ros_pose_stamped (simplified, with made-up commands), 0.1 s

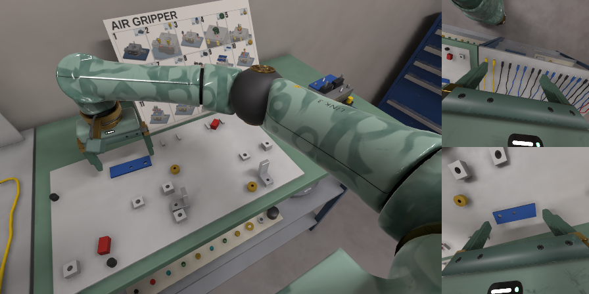R 552 8 910, 0 1 -100, 8 100 1, 109. L 268 411 1123, 0 0 -100, 0 100 0, 110. Base. Head -29 49. Camera 156 -37 1318, 58 -32 -75, -48 -88 0
right_pose: {position: {x: 0.5522, y: 0.0081, z: 0.9098}, orientation: {x: 0.041, y: 0.999, z: 0.006, w: 0.001}}
right_gripper: {position: 0.1090}
left_pose: {position: {x: 0.2684, y: 0.4109, z: 1.1228}, orientation: {x: 0.000, y: 1.000, z: 0.002, w: 0.001}}
left_gripper: {position: 0.1100}
base: {forward: 0.0000, left: 0.0000, turn_left: 0.000}
head: {pan: -0.498, tilt: 0.850}

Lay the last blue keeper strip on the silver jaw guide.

right_pose: {position: {x: 0.5526, y: 0.0074, z: 0.9056}, orientation: {x: 0.041, y: 0.999, z: 0.006, w: 0.001}}
left_pose: {position: {x: 0.2685, y: 0.4108, z: 1.1228}, orientation: {x: 0.000, y: 1.000, z: 0.002, w: 0.001}}
base: {forward: 0.0000, left: -0.0001, turn_left: 0.000}
